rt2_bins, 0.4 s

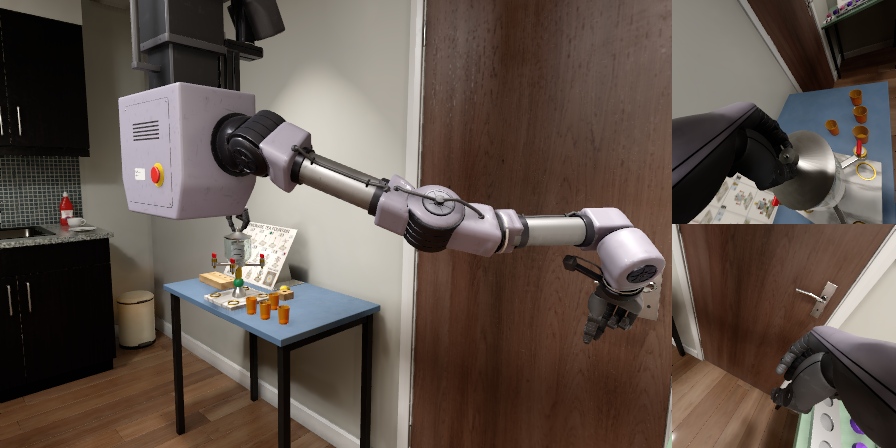R 467 -707 236, 3 26 -96, 100 2 4, 19, tips 14 30 125, 22 64 125, 5 63 125, -11 40 66, -27 38 60. L 523 588 304, -1 -3 -100, -69 73 -1, 16, tips 14 -30 124, 22 -63 125, 5 -60 125, -12 -43 56, -28 -40 51. Base. Camera -465 -887 557, 72 68 -13, 68 -73 1

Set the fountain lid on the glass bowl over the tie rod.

0 128 128 128 128 128 128 205 128 128 128 128 128 128 128 128 128 128 128 128 128 128 128 128 128 123 128 128 128 252 128 128 128 128 128 128 128 128 128 128 128 128 128 128 128 128 128 128
